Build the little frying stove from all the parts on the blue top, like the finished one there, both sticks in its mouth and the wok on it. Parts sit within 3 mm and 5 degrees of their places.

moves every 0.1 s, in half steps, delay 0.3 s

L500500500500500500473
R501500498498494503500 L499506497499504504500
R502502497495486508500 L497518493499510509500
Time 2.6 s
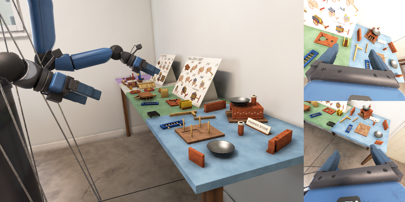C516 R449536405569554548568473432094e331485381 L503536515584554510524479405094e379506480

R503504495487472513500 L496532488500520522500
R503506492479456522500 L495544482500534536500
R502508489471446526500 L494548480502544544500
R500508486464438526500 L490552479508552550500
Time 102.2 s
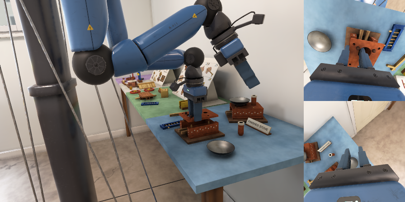C516 R567531385549586488476501403026e467507367 L536574433500600500472500596032e466506471

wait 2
L500500500
L500502500
L503504500
L500506500
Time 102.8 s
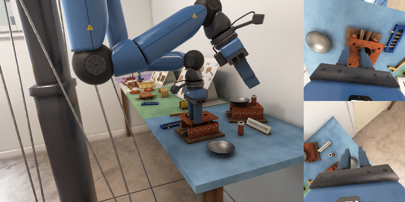C516 R567531385549586488476501403026e467507367 L536575433500600500472500596032e466506471

L500508500
L500510500
L500510500
L500510500
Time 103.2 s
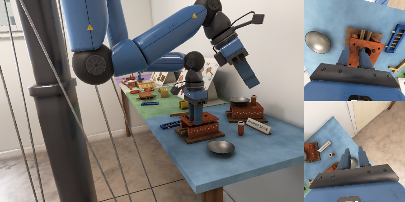C516 R567531385549586488476501403026e467507367 L536577433500600500472500596032e467506471

L500506500
hold
hold
L499500502500500500510
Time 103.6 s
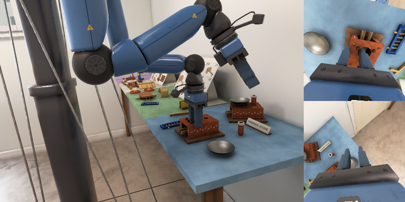C516 R567531385550586488476501403026e467507367 L536579433500600500472500596032e467506470

L499500502500500500508
hold
L498500499
hold
L500500500
L500492500
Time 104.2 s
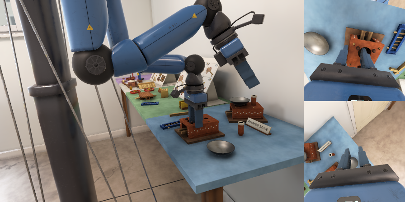C516 R567531385550586488476501403026e467507367 L536579433500600501472499596040e467506471

L500478500
L514466502500506494506
L539460504503516484500
L571462505506530471500
L603468505505544457500
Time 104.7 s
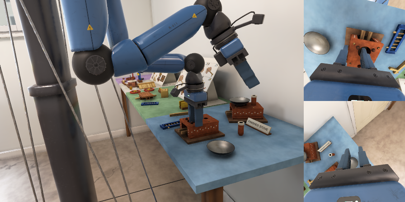C516 R567531385549586488476501403026e467507367 L537576433501600500473500596040e467506471

L617478504503548450500
L617488501498548449500
L599504500497540461500
L574520496498524475500
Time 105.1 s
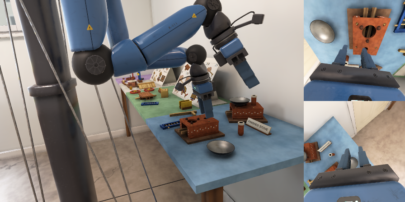C516 R567531385550586488476501403026e467507367 L554568434526597500498501600046e468506470

L546528495497512485500
L524524497
L510516498
hold
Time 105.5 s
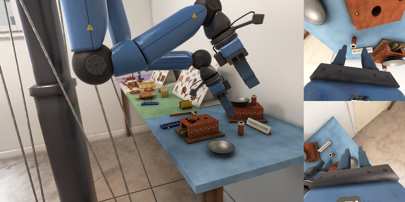C516 R567531385550586488476501403026e467507367 L573570434547587489523499597046e473505469

hold
hold
hold
hold
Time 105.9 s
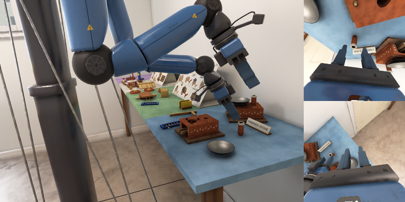C516 R567531385549586488476501403026e467507367 L576573433549587488524500597046e474505469

L507508495
L514518493
L519528493
L521536494
L518532494
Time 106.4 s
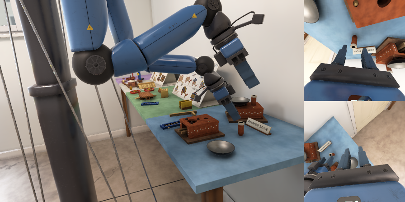C516 R567531385550586488476501403026e467507367 L577575433549586488524500597046e477505468

L513524497500500500472
L507516498
L504506498
L500502500
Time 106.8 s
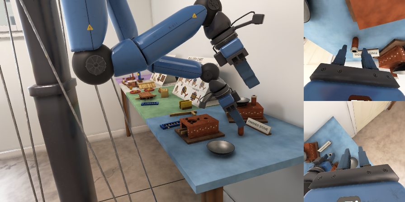C516 R567531385549586488476501403026e467507367 L581582431549587488524500597046e483503466

hold
hold
hold
hold
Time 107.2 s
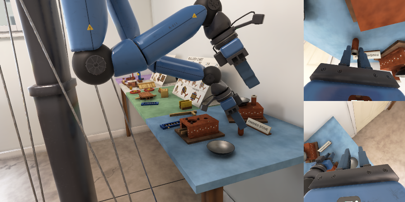C516 R567531385550586488476501403026e467507367 L582583431549586488524500597023e484503465

L500486500
L496468502
L477448509
L456434518
L436430527
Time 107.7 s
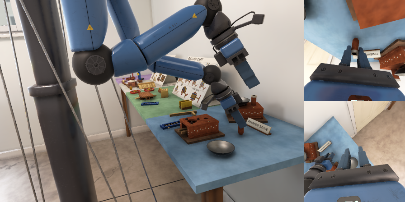C516 R567531385549586488476501403026e467507367 L581580431549587488524500597023e482503466

L422430534
L418438536
L421450535
L430472530
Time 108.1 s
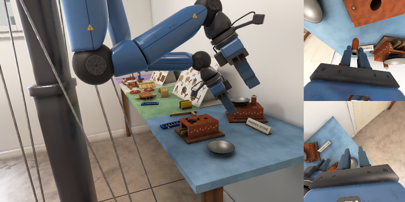C516 R567531385549586488476501403026e467507367 L568565437549586488524500597023e466506473

L444496523
L464524514
L482542509
L492538504
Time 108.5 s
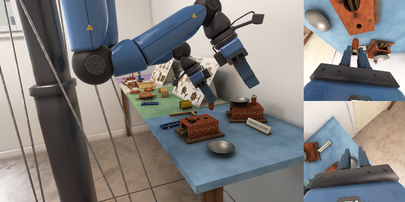C516 R567531385550586488476501403026e466507367 L553558443549586488524500597023e450506479

L499524502
L500512500
hold
hold
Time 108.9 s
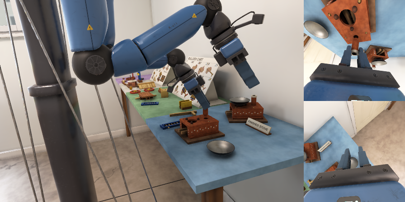C516 R567531385549586488476501403026e467507367 L551566444549587488524500597023e448506479

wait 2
L501500498499500502500
L501502498
L500504500497500500500
L500506500
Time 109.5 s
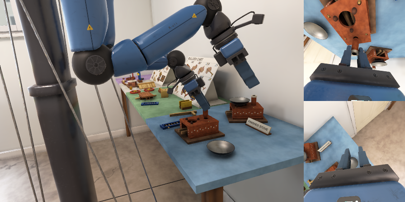C516 R567531385550586488476501403026e467507367 L551566444549587488524500597023e448506479

L499508502
L500508500
L498508499
L500506500
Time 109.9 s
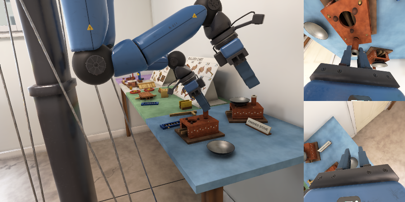C516 R567531385549586488476501403026e467507367 L551568444548587487524502597023e448506479

L500504500
hold
hold
L499500502500500500512
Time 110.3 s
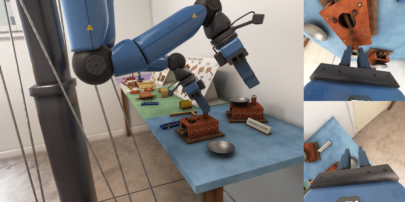C516 R567531385549586488476501403026e467507367 L551569444548587487524501597023e448506479

hold
hold
hold
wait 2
L498498499500500500540
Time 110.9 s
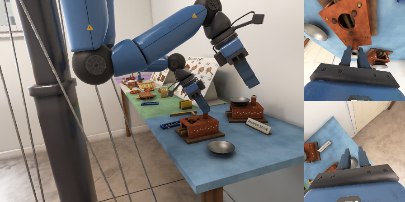C516 R567531385550586488476501403026e467507367 L551569444548587487524501597035e448506479

L492486501500500500540
L485472503500500500540
L480458496500502500531
L476452482500506500500
